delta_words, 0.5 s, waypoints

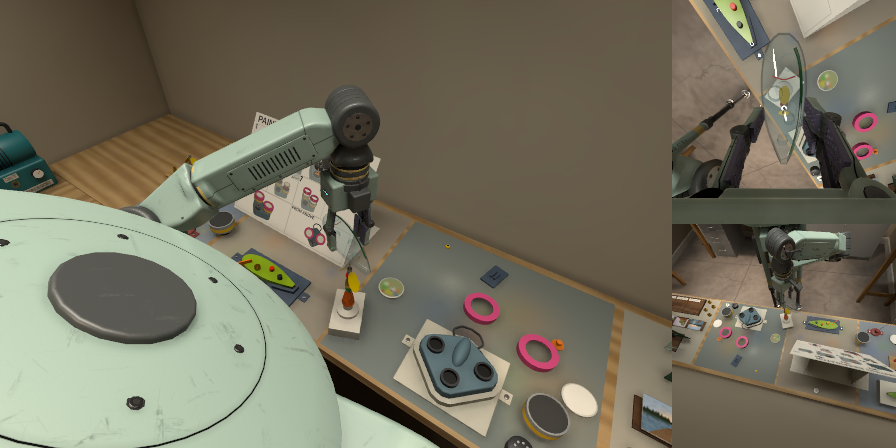R 23 478 484, 0 100 1, 90 0 44, 50. Base. Camera 1568, 0 68 74, 100 -1 0

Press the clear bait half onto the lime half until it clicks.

R right 0 close 9 B542589500
